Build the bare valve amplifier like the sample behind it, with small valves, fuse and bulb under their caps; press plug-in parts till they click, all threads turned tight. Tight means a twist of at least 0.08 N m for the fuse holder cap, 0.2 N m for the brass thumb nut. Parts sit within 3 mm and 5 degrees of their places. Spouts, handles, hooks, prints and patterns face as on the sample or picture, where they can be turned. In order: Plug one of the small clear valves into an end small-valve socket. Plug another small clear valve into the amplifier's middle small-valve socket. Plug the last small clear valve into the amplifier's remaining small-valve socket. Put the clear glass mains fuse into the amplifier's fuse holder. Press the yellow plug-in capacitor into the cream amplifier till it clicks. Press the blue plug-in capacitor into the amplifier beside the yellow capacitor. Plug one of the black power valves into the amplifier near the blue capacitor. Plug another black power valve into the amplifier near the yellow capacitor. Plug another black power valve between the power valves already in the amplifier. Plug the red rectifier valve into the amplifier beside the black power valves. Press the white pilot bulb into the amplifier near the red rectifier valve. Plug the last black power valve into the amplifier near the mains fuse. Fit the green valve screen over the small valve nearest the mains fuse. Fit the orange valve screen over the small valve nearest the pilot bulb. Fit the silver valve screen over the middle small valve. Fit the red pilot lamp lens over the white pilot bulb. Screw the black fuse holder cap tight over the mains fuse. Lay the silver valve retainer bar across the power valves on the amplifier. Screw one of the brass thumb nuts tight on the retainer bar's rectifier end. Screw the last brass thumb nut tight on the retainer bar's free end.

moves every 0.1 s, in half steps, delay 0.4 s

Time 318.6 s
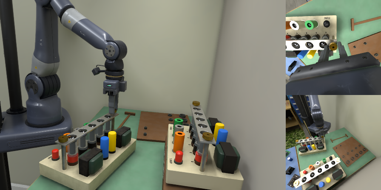C517 R480579443500600500518500598033e412475470

R500498500500400500500
R500498500500396500500
R498500500500396500500
R498500500500398500500
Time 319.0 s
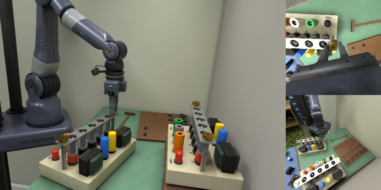C517 R480579443500600500505500600033e413475470

R500500500500396500500
R500500500498396500500
R500500500498394500500
R500498500500398500500
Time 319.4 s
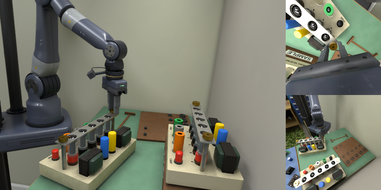C517 R480579443500600500434500575033e412475470

R500498500500396500500
R500500500500398500500
R500500500500396500500
R500500500498396502500
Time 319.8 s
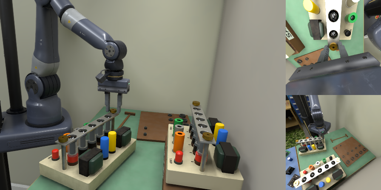C517 R480579443501600499400501506033e412475470

R498500500498396502500
R500500500500394500500
R500500500500396500500
R500500500500396500500
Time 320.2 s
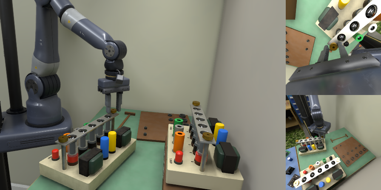C517 R480579443501600500425501433033e412475470

R500500500500396500500
R500500500498396500500
R500500500498396500500
R498498500500396500500
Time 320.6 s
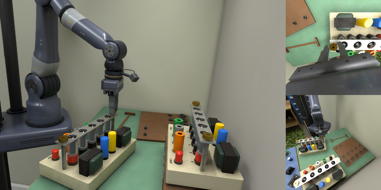C517 R480579443501600500494500400033e412475470

R498498500500398502500
R500500500498396500500
R500500500498398500500
R500500500500394500500
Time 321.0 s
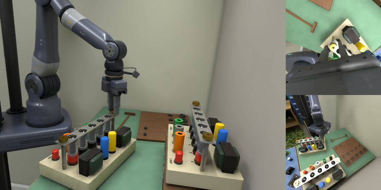C517 R480579443501600500567499426033e412475470

R500500500500396500500
R500500500500396500500
R500498500498396500500
R500500500498404500500
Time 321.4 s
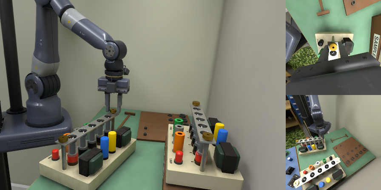C517 R480579443501600500600499495033e412475470

R500500500500442500500
R500500500500480500500
R500500500500496500500
hold
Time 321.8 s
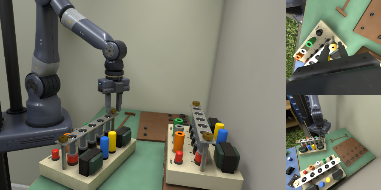C517 R480579443501600500574500567033e412475470

hold
R498498500500502500494
hold
R500500500500500500500
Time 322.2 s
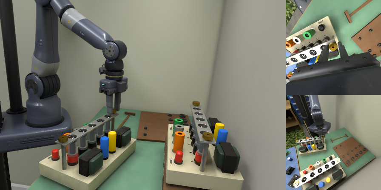C517 R480579443501600500554500584033e412475470

R500500500500500500494
hold
hold
R500500500500506500500
R500500500500542500494
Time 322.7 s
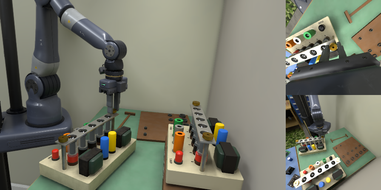C517 R480579443501600500554500584027e412475470

R500500500500582500500
R500500500502600500500
R500500500502604498500
R500500500500604500500
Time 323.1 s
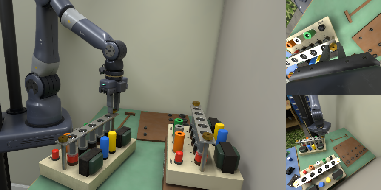C517 R480579443500600500556500583025e412475470

R500500500500602500500
R500500500500604498500
R500500500500606498500
R500500500500604498500
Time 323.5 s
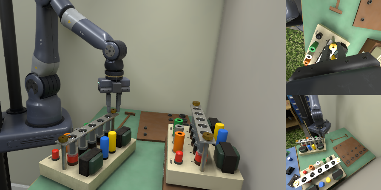C517 R480579443500600500596500528024e412475470

R500500500500604500500
R500500500502604500500
R500500500500604498500
R500500500500604498500
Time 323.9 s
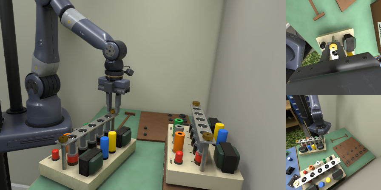C517 R480579443500600500588500452024e412475470

R500500500502604500500
R500500500502606500500
R500500500500604498500
R500500500500602498500
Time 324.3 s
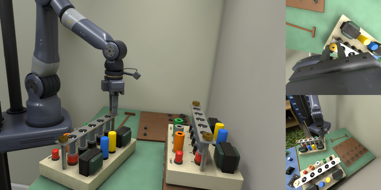C517 R480579443500600500528499404024e412475470

R500500500502604498500
R500500500502604500500
R500500500502604500500
R500500500500604498500
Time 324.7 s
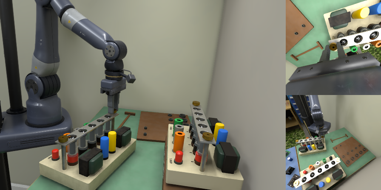C517 R480579443500600499451500413024e412475470

R500500500500606498500
R500500500500604498500
R500500500500604498500
R500500500500604498500
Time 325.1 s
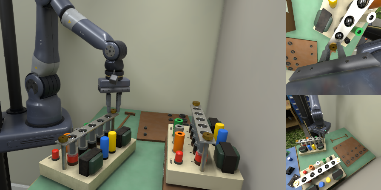C517 R480579443500600500404500472024e412475470

R500500500500604498500
R500500500500602498500
R500500500500604500500
R500500500500604500500
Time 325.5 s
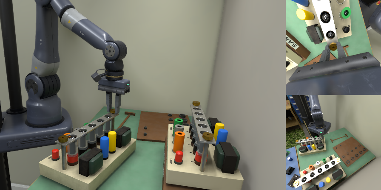C517 R480579443500600500413500549024e412475470

R500500500500596498500
R500500500500560498500
hold
hold
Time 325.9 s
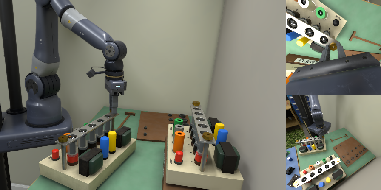C517 R480579443500600500474500596024e412475470

R500500500502500500500
hold
hold
R500500500500500500510
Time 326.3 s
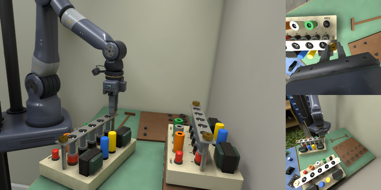C517 R480579443501600499519501598024e412475470

R500500500500500500508
hold
hold
R500498500500492500500
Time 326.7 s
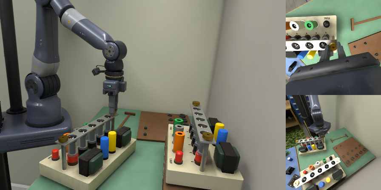C517 R480579443500600500519500598024e412475470

R500500500500456500500
R500500500500418500500
R500500500500400500500
R500500500500396500500
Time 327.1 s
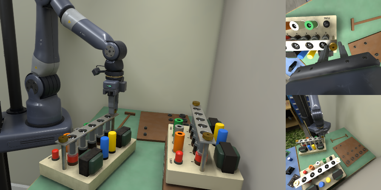C517 R480579443500600500519500598032e412475470

R500500500500396500500
R500500500500396500500
R500500500498396500500
R500500500498396500500
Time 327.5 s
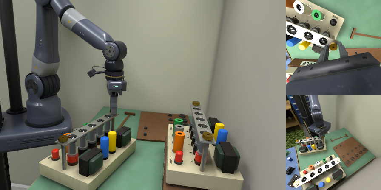C517 R480579443500600500468500595032e412475470

R498498500500396500500
R498498500500396500500
R500500500500396500500
R500500500498394502500
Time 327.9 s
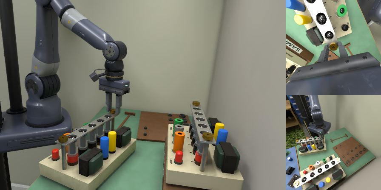C517 R480579443501600500410501544032e412475470

R500500500498398502500
R500500500500398500500
R500500500500396500500
R500500500500396500500
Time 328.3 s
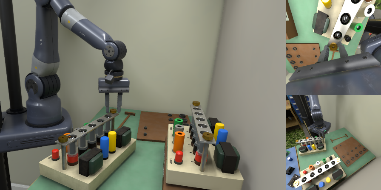C517 R480579443501600500406501467032e412475470

R500498500500398500500
R500498500500398500500
R500500500498394500500
R500500500498396500500
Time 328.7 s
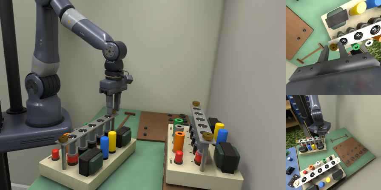C517 R480579443501600500456500410032e412475470

R498500500498396502500
R498500500500398502500
R500500500500394500500
R500500500500396500500
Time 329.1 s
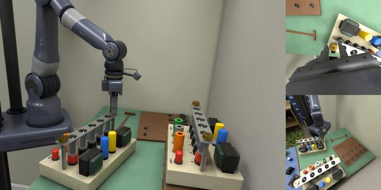C517 R480579443501600500532500405032e412475470

R500500500500396500500
R500500500500396500500
R500498500498396500500
R500498500498396500500
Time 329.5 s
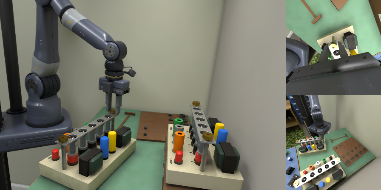C517 R480579443500600500590500456032e412475470

R500500500500396500500
R500500500500404500500
R500500500500442500500
R498500500500478500500
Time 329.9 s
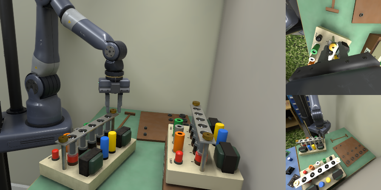C517 R480579443500600500594500533032e412475470

hold
hold
R500500500500500500494
hold
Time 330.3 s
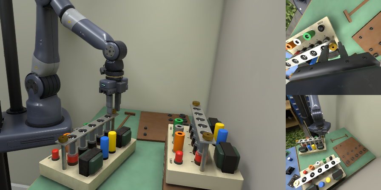C517 R480579443500600500555500583032e413475470

R500498500500500500494
R500498500500502500494
hold
R500498500500500500494
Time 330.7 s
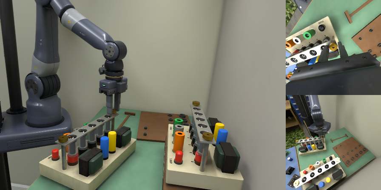C517 R480579443500600500554500584030e412475470

R500498500500506500500
R500498500500544500500
R500498500500582500500
R500498500500600500500
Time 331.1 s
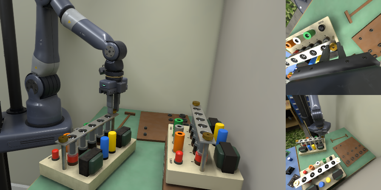C517 R480579443500600500554500584025e412475470

R500498500500604500500
R500498500500604498500
R500498500500604498500
R500498500502604500500
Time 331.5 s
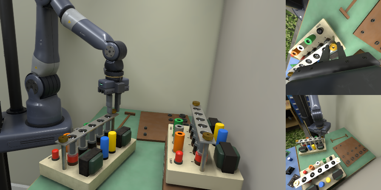C517 R480579443500600500578500562025e412475470

R500498500502606500500
R500498500500606500500
R500498500500602500500
R500498500500602498500
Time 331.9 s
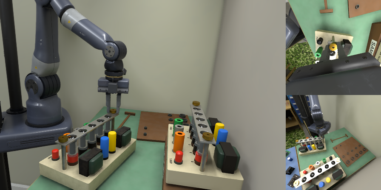C517 R480579443500600499599499490025e412475470

R500498500500606498500
R500498500500604500500
R500498500500604500500
R500498500500604498500
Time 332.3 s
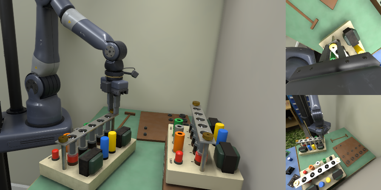C517 R480579443500600500563500422025e413475470

R500498500500606498500
R500500500502604498500
R500500500502604500500
R500500500502604500500
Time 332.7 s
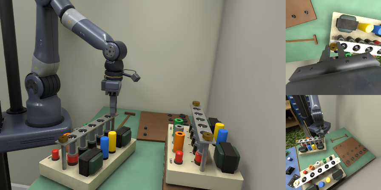C517 R480579443500600499489499401025e413475470

R500500500500604500500
R500500500500604498500
R500500500500606498500
R500500500500602500500
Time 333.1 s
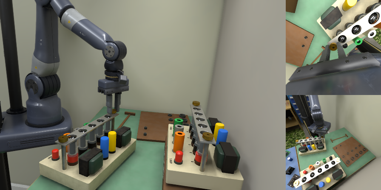C517 R480579443500600500422500438025e413475470

R500500500502604500500
R500500500502604498500
R500500500500606498500
R500500500500604500500
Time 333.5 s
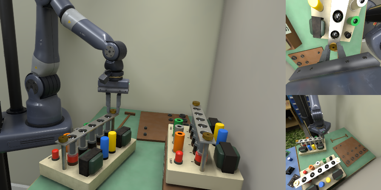C517 R480579443500600500401500512025e412475470

R500500500500602500500
R500500500500604500500
R500498500500598500500
R500498500500560500500
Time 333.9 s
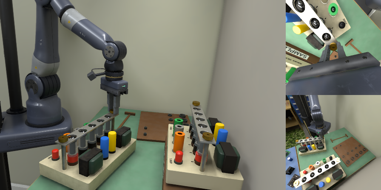C517 R480579443501600500439500579025e412475470

R500498500500522500500
hold
hold
hold
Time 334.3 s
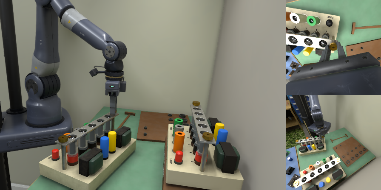C517 R480579443500600500510500600025e413475470

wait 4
R500498500500500500510
R500498500500500500508
hold
hold
